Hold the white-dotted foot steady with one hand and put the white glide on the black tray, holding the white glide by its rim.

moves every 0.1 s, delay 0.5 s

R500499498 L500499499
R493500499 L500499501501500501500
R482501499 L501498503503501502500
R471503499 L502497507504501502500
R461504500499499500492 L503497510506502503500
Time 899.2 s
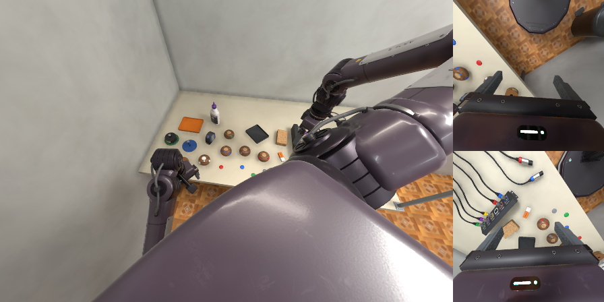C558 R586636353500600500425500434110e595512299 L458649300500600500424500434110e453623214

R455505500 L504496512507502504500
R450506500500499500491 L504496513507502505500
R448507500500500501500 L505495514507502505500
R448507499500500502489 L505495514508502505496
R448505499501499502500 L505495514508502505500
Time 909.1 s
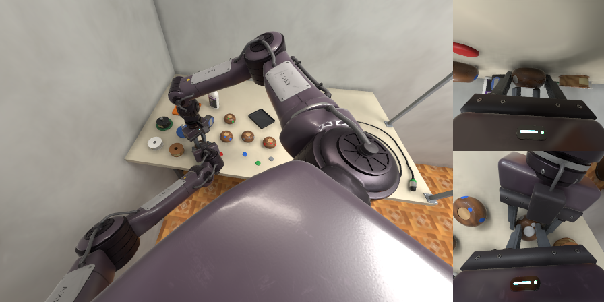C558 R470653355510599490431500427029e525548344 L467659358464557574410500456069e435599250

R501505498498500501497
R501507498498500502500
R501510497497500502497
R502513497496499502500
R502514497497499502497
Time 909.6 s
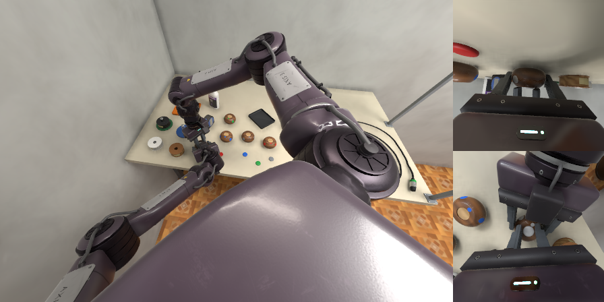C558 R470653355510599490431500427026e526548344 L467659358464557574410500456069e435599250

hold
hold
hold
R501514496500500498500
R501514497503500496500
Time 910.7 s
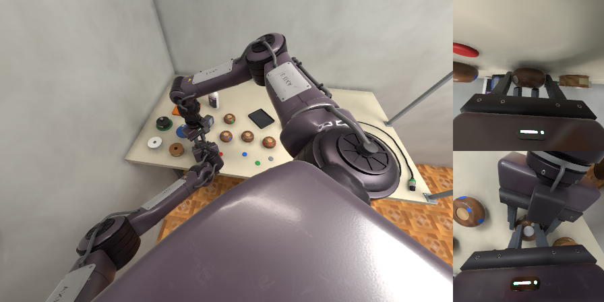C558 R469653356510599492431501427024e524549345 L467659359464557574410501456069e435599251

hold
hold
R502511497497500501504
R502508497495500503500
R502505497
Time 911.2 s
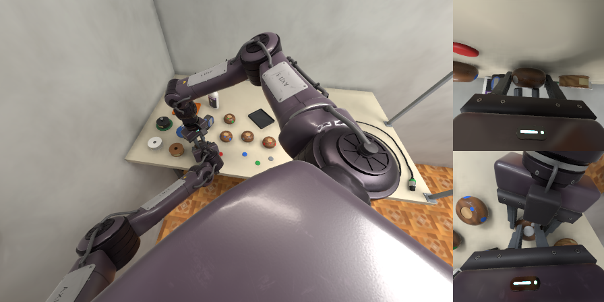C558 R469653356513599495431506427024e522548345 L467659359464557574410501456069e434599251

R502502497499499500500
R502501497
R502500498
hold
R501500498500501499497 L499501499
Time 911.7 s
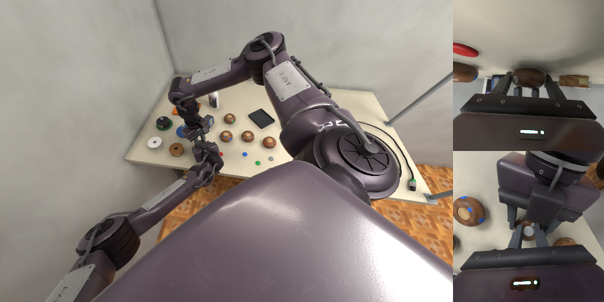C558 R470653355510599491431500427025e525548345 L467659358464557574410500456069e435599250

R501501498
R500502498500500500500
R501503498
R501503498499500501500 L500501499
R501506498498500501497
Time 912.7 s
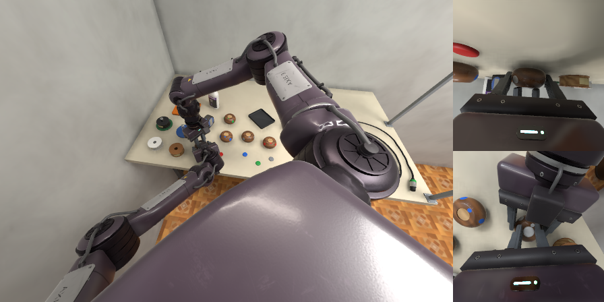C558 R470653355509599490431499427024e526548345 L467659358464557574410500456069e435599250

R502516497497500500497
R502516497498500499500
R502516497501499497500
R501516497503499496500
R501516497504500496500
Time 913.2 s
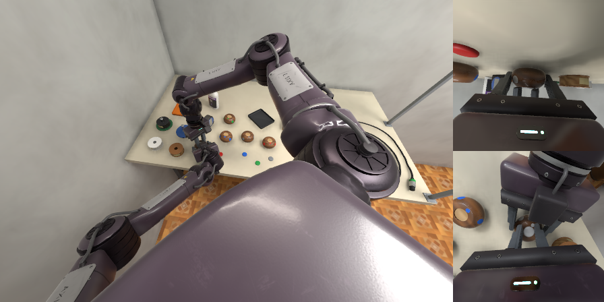C558 R470653356506599487431495427024e527549346 L467659359464557574410500456069e435599251

R502515497504500495500
R502516497503500495500 L500501499
R502516497
hold
hold
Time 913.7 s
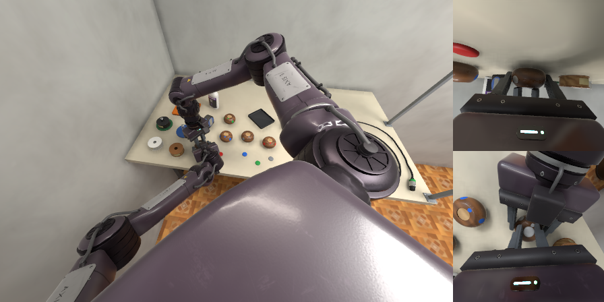C558 R469653356510599492431501427024e524549345 L467659359464557574410501456069e435599251

hold
R502512498499499499506
R502509499499499500500e498501500
R501505499499500500500
R501503499499500500500
R501501499
R501499499500500501500
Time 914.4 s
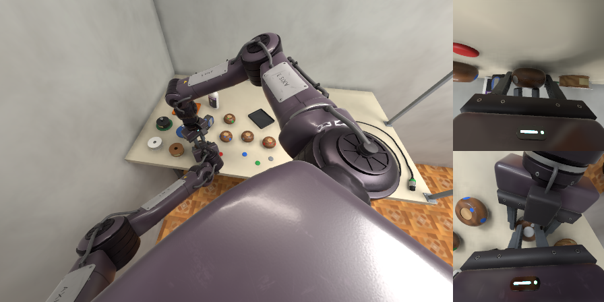C558 R469653356513599494431505428024e523549345 L467659359464557574410501456069e435599251

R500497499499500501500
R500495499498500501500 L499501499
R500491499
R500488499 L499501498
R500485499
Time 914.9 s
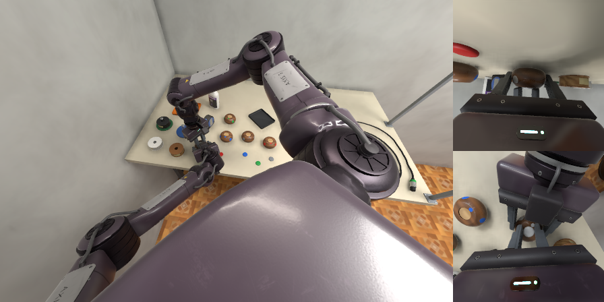C558 R470653355512599492432502427024e525548344 L468659358464557574410500456069e435599250

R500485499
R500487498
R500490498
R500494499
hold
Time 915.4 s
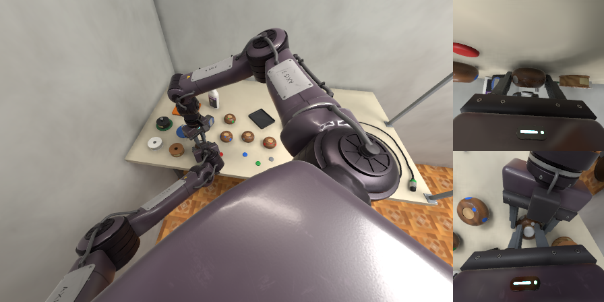C558 R470649355510599490432500427024e527546344 L468659358464557574410500456069e435599250

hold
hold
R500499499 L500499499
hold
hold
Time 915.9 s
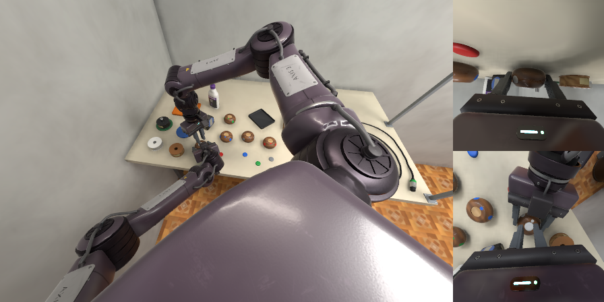C558 R470644355510599490432500427020e528544344 L468659358464557574410500456069e435599250

hold
hold
R500499498500500500508
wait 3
R500502499
R501505498
R501509498
R500513498501500500500
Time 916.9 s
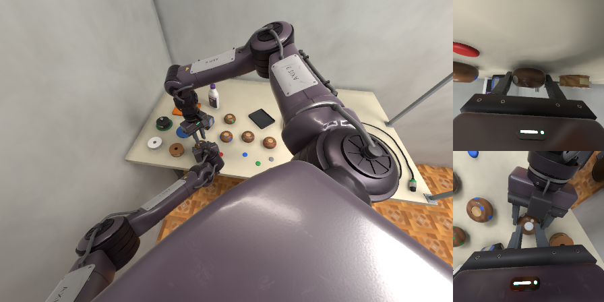C558 R470643355510599490432500427028e528544344 L468659358464557574410500456069e435599249

R500513498
R500511498
R500509498
R500507498
R501506499
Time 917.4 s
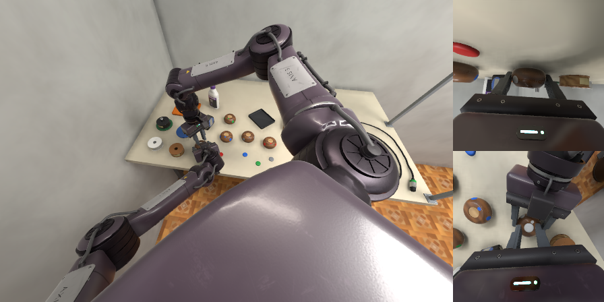C558 R470648354511599490432500427028e527546344 L468659358464557574410500456069e435599249

R501505499
R500503499
hold
hold
R500501499
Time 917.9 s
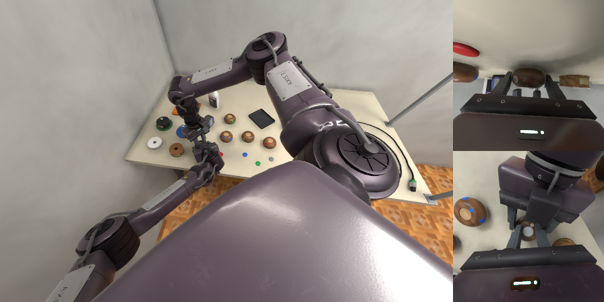C558 R470653354511599490432500427028e526549344 L468659358464557574410500456069e435599249

R500499499
hold
R500499499500500500497
R500500499
R500501499
R500502498
R500502498500500501500
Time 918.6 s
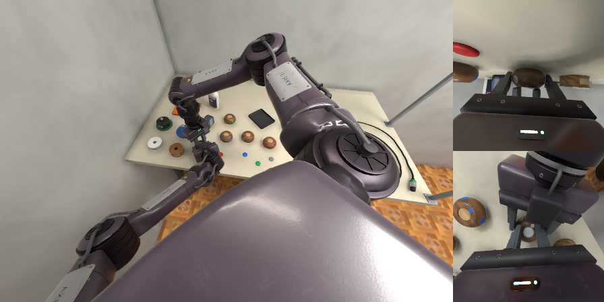C558 R470653354511599490432500427028e526549344 L468659358464557574410500456069e435599250

R501504498499500501497
R501506498498500502500
R501509498497500502497
R501512498497500502500
R501513497497500502500
hold
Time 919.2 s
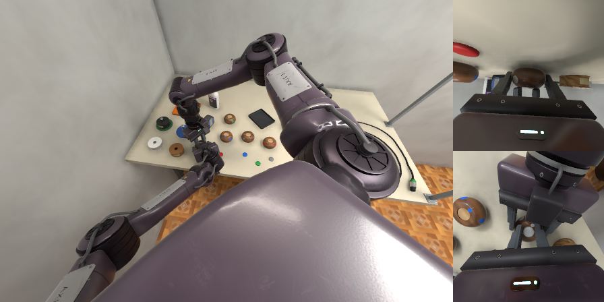C558 R470653355509599490432499427024e526549344 L467659358464557574410500456069e435599250

R502513497498499500497
R502513497499499500500
R501513497501499498500
R501513497503500496500
R501513497504500495500
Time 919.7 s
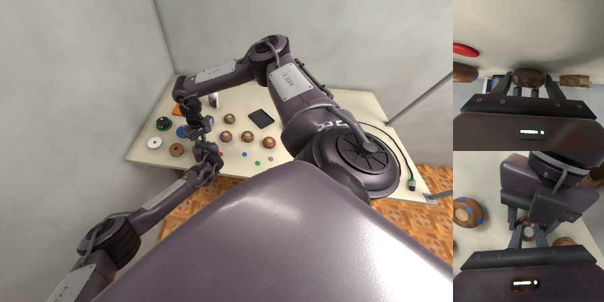C558 R470653355506599487431495428024e528550345 L467659359464557574410500456069e435599251

R502513497505499495500
R502513497504500496500
R502513497502500497500
hold
hold
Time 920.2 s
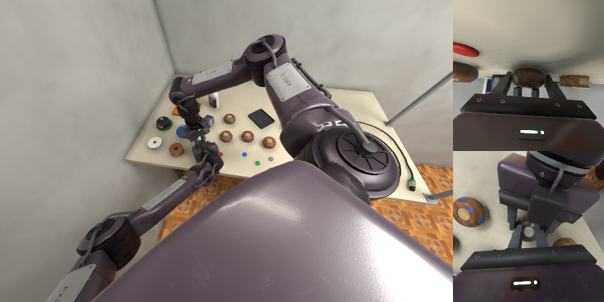C558 R470653355511599492431502427024e525549345 L467659359464557574410501456069e435599251

hold
R502510498499500499506
R502507499498500500500e498501500
R502504499498500500500
R501502499499500500500
R501500499 L500499498
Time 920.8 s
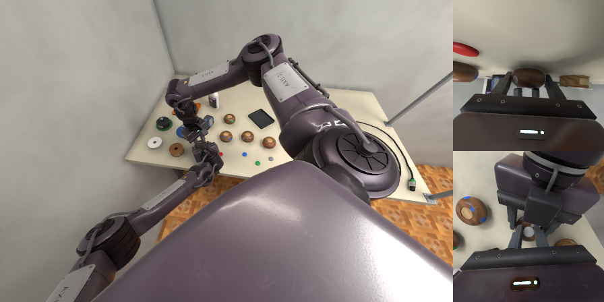C558 R470653355513599496432506427024e523549345 L467659359464557574410501456069e435599250

R501498499500500501500
R501497499499500501500
R500494498499500501500
R500491498499500501500
R500488498
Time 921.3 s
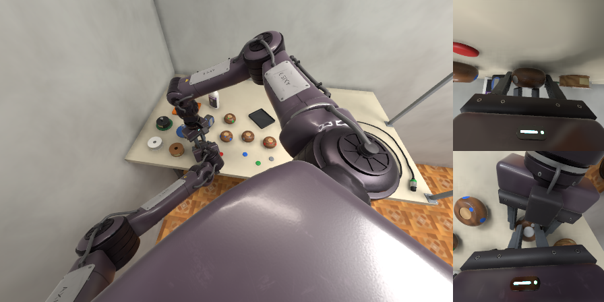C558 R470653355512599492432502427024e525548344 L468659358464557574410500456069e435599250

R500485499
R500484499 L500499499
R500487498
R500490499
R501494499
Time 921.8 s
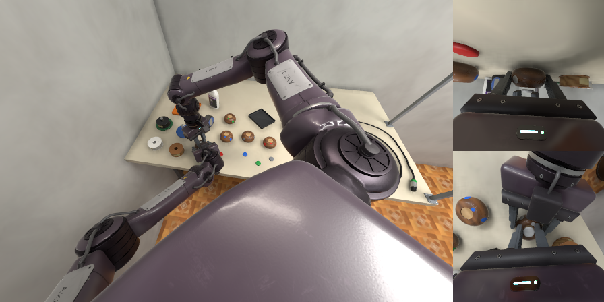C558 R470650355510599490432500427024e527546344 L468659358464557574410500456069e435599249

hold
hold
hold
R503495505
R507490512
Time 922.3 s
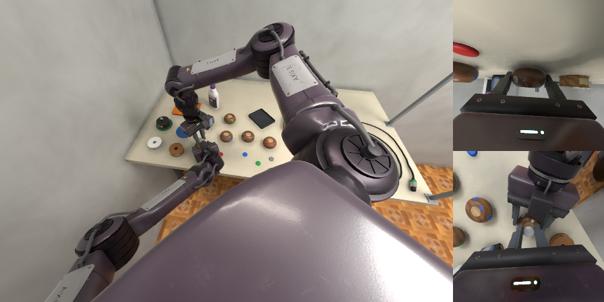C558 R470643355510599490432500427024e529544344 L468659358464557574410500456069e435599249

R515489518500499500500
R524490522500498500500e514493501
R533492526501495500500e520493501
R539494528501492500500e522494500
R543497527500490499500e523495499
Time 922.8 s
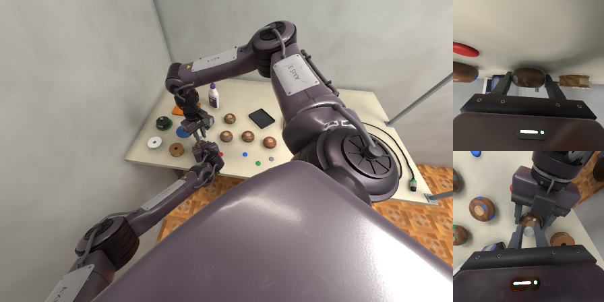C558 R472641357510599490432500427024e530543344 L468659358464557574410500456069e435599249

R544498526500490499500
R545499525500491500500
R545501524501491500500
R546502524501490499500
R545503524500490499500
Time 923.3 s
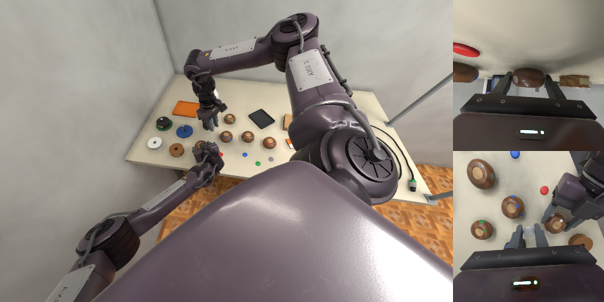C558 R491638372511599492441500419024e542539344 L468659358464557574410500456069e435599249

R545504523500490500500e514501497
R545505522501490500500e514503497
R546506522501491500500e512509498
R546508521500491499500e511512498
R544510520500490500500e508514499
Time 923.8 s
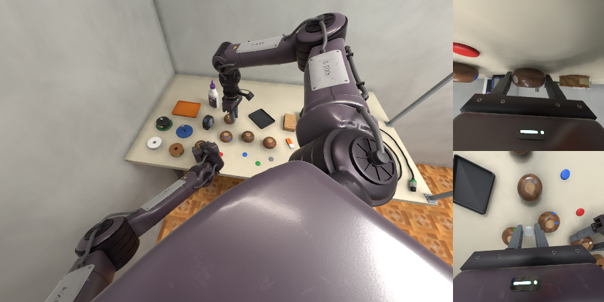C558 R516639386513599494457500410024e555540342 L467659358464557574410500456069e434599249

R541511519501491500500e504513500
R536513516501492499500e499514502
R528514512501493499500e495515502
R518514507500495500500e493516502
R510512504500497500500
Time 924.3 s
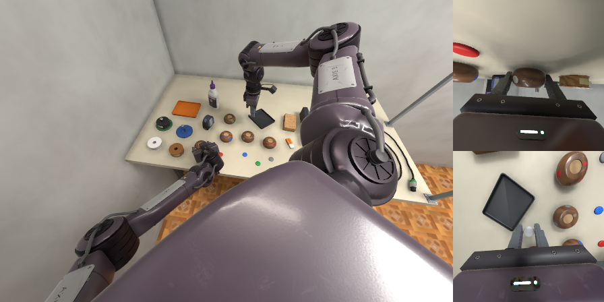C558 R541644398513599496474500403024e563544340 L467659358464557574410500456069e434599249

R504507500501498500500
R501501499
hold
hold
hold
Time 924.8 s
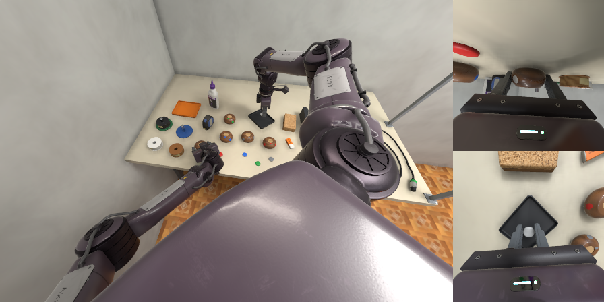C558 R554652405514599498485500401024e562551341 L467659358464557574410500456069e434599249

hold
R500506497
R500513497499500500500
R499515498
R499512498
R500507498
R500503498
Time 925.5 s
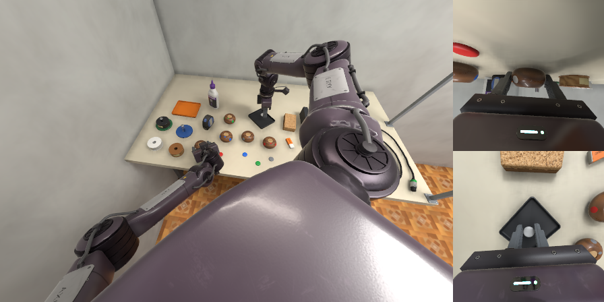C558 R555653405514599499486501401024e562552341 L467659358464557574410500456069e434599249

hold
hold
hold
hold
hold
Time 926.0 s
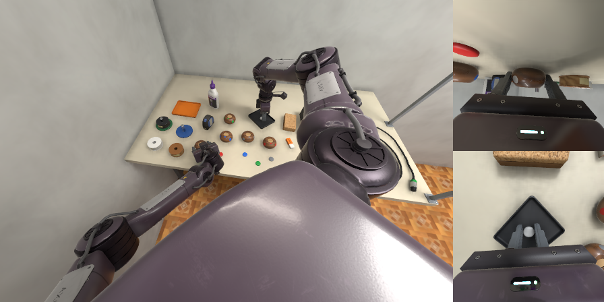C558 R555660405514599498486500401024e559555341 L467659358464557574410500456069e434599249

hold
R500498497
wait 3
R500498498500500500510
R500499498500500500508
hold
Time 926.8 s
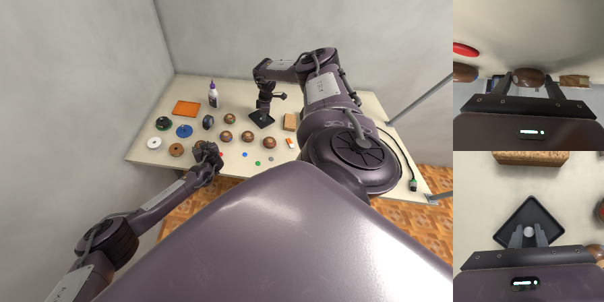C558 R555660404514599498486500401024e560555341 L467659358464557574410500456069e434599249

hold
R500498498
hold
R500496498500500500513 L500499499500500500527
R500494498
R500490498
R500486498
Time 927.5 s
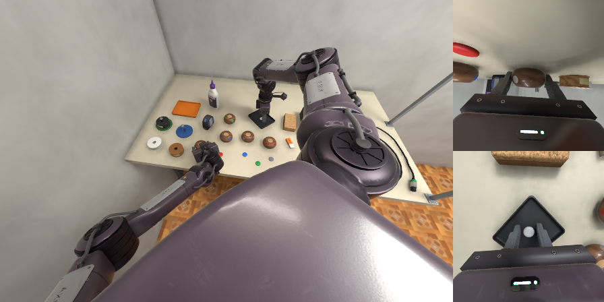C558 R555660405514599497486499401032e559555341 L467659358464557574410500456069e434599249

R500482497
R500478495
R500475494 L500497497
R500475493 L501495495
R499476493 L503490493
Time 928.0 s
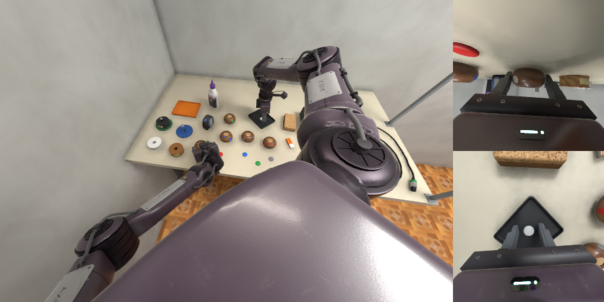C558 R555657405514599497486499401045e561553341 L467659358464557574410500456078e434599249

R499476492 L504484489
R499476491 L505476486
R500477490 L507469484501500500500
R500479490 L507466484
R499482491 L507467486
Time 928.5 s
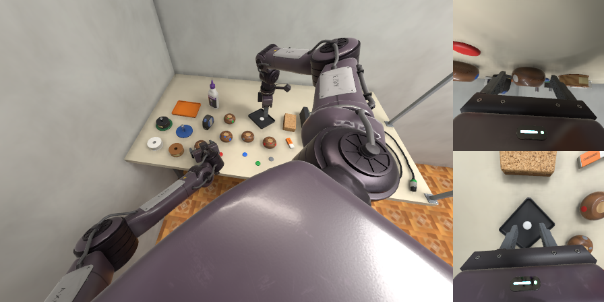C558 R555645403514599498486500401045e567548339 L468657357464557574410500456096e433599249

R499486493 L505473489
R499490495 L503480492
R500494496e499495500 L501487495
R500496497 L501493497
R500498498
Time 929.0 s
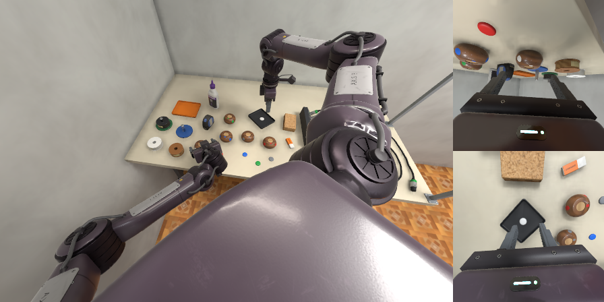C558 R554633399514599498486500401045e574545335 L471643349464557574410500456096e425597248

hold
hold
hold
hold
hold
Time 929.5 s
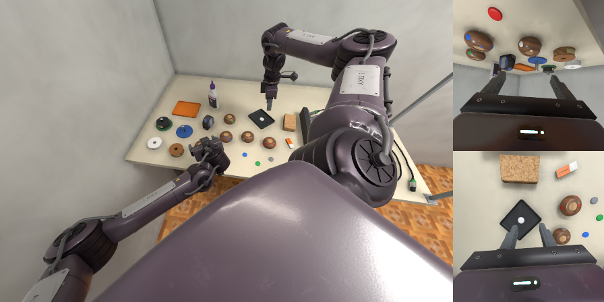C558 R554630397514599497486499401045e575544335 L472636346464557574410500456096e424596248

hold
hold
hold
hold
hold
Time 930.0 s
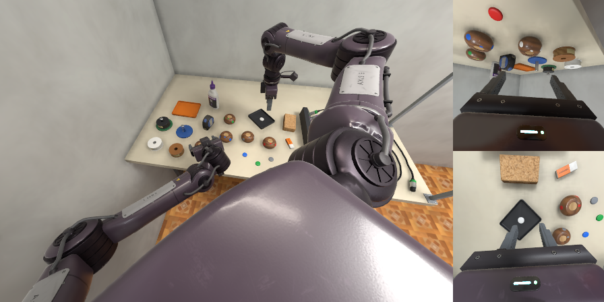C558 R554631397514599497486499401045e575544335 L472636346464557574410500456096e424596248

hold
hold
hold
hold
hold
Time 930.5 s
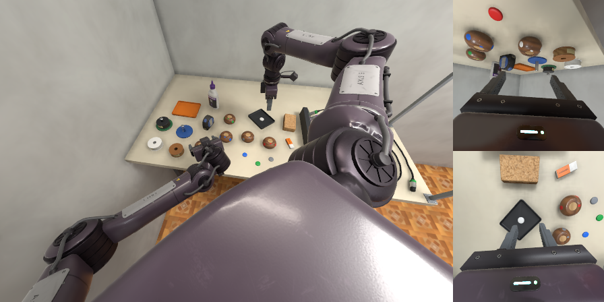C558 R554631397514599497486499401045e575544335 L472636347464557574410500456096e424596248

done
